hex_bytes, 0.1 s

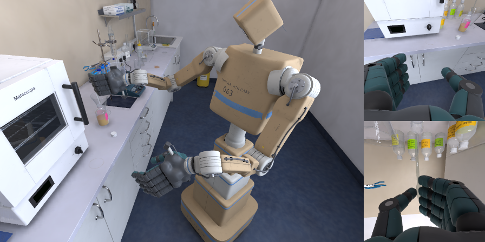R -465 440 951, -99 16 1, -1 0 -100, 4, tips 0 -34 183, 43 -4 171, 14 -4 171, -14 -4 171, -43 -4 171. L -104 607 500, -83 50 26, 29 0 96, 92, tips 0 61 180, 43 -57 184, 14 -57 184, -14 -57 184, -43 -57 184. Camera 726, 2 58 82, 100 -4 0

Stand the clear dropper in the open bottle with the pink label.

8068087E581979E806FFF80080080080080080080080080080080080080080080080080080080080080068A800800800800800800800800800800800800800800800
